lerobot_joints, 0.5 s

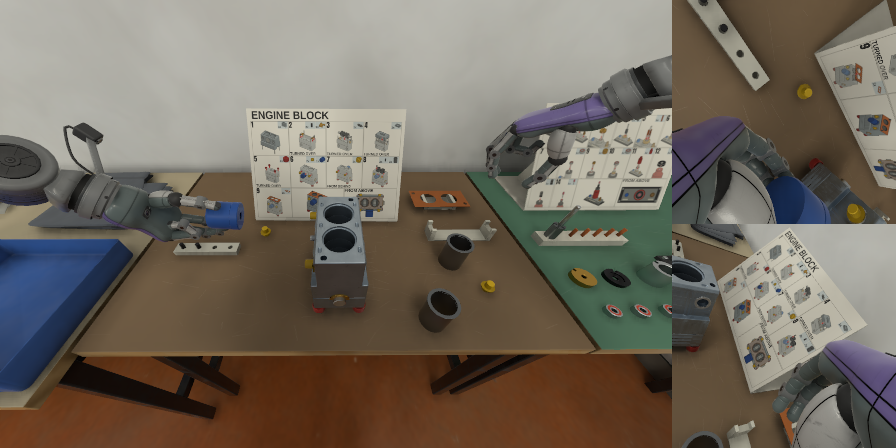R joints 129 72 -86 93 108 -69 -24, 531 -317 1043, 0 0 -100, 71 71 0, 38, tips 15 20 124, 24 73 125, 6 74 125, -10 40 66. L joints 123 81 -99 109 128 -55 101, 475 211 995, 9 -99 -13, -24 -15 96, 41, tips 15 -18 124, 24 -75 126, 6 -74 125, -10 -43 56. Torso joints 385. Base. Head 0 45. Camera 182 0 1266, 71 0 -71, 0 -100 0
{"right_j1.pos": 129.4, "right_j2.pos": 71.7, "right_j3.pos": -85.5, "right_j4.pos": 93.3, "right_j5.pos": 108.2, "right_j6.pos": -69.4, "right_j7.pos": -23.7, "right_grip.pos": 40, "right_thumb_x.pos": 15.1, "right_thumb_y.pos": 20.1, "right_thumb_z.pos": 123.9, "right_index_x.pos": 23.8, "right_index_y.pos": 73.0, "right_index_z.pos": 125.5, "right_middle_x.pos": 6.4, "right_middle_y.pos": 73.6, "right_middle_z.pos": 125.2, "right_ring_x.pos": -9.9, "right_ring_y.pos": 40.0, "right_ring_z.pos": 66.1, "left_j1.pos": 123.1, "left_j2.pos": 80.9, "left_j3.pos": -98.9, "left_j4.pos": 109.0, "left_j5.pos": 127.9, "left_j6.pos": -54.6, "left_j7.pos": 100.5, "left_grip.pos": 42, "left_thumb_x.pos": 15.2, "left_thumb_y.pos": -18.5, "left_thumb_z.pos": 124.3, "left_index_x.pos": 24.0, "left_index_y.pos": -74.6, "left_index_z.pos": 125.5, "left_middle_x.pos": 6.0, "left_middle_y.pos": -73.8, "left_middle_z.pos": 125.3, "left_ring_x.pos": -10.0, "left_ring_y.pos": -43.2, "left_ring_z.pos": 55.8, "t1.pos": 384.6, "forward.pos": 0.0, "left.pos": 0.0, "turn_left.pos": 0.0, "pan.pos": 0.0, "tilt.pos": 45.0}

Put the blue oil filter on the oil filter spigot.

{"right_j1.pos": 129.5, "right_j2.pos": 71.7, "right_j3.pos": -85.5, "right_j4.pos": 93.3, "right_j5.pos": 108.2, "right_j6.pos": -69.6, "right_j7.pos": -23.7, "right_grip.pos": 40, "right_thumb_x.pos": 15.1, "right_thumb_y.pos": 20.4, "right_thumb_z.pos": 124.3, "right_index_x.pos": 23.6, "right_index_y.pos": 72.3, "right_index_z.pos": 125.2, "right_middle_x.pos": 6.4, "right_middle_y.pos": 73.4, "right_middle_z.pos": 125.1, "right_ring_x.pos": -9.9, "right_ring_y.pos": 40.2, "right_ring_z.pos": 65.6, "left_j1.pos": 122.3, "left_j2.pos": 74.5, "left_j3.pos": -106.1, "left_j4.pos": 110.4, "left_j5.pos": 138.4, "left_j6.pos": -49.2, "left_j7.pos": 99.2, "left_grip.pos": 27, "left_thumb_x.pos": 18.0, "left_thumb_y.pos": -47.4, "left_thumb_z.pos": 116.2, "left_index_x.pos": 22.0, "left_index_y.pos": -58.9, "left_index_z.pos": 122.2, "left_middle_x.pos": 5.9, "left_middle_y.pos": -60.0, "left_middle_z.pos": 121.1, "left_ring_x.pos": -10.0, "left_ring_y.pos": -43.3, "left_ring_z.pos": 55.8, "t1.pos": 383.7, "forward.pos": 0.2, "left.pos": 0.2, "turn_left.pos": 0.0, "pan.pos": 0.0, "tilt.pos": 44.9}
